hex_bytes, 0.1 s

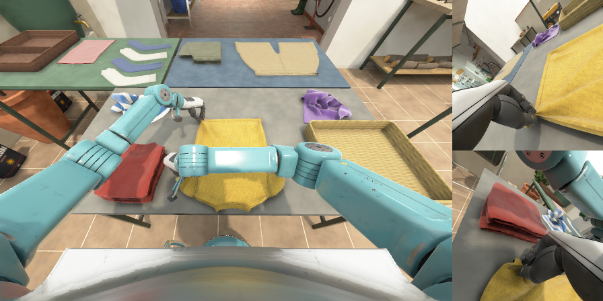R -161 492 228, 0 100 1, -76 0 65, 0, tips 15 36 125, 21 50 126, 3 49 126. L -120 495 513, 10 99 10, -72 14 -68, 0, tips 15 -39 125, 21 -53 126, 5 -52 126. Base. Head 0 56. Camera 1331, 0 83 56, 100 0 0

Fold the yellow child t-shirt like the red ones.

7BE7C67927F97FF7C6FFF8008008008008008008008008008257D17DE8077F77F4FFF800800800800800800800800800800800800800800
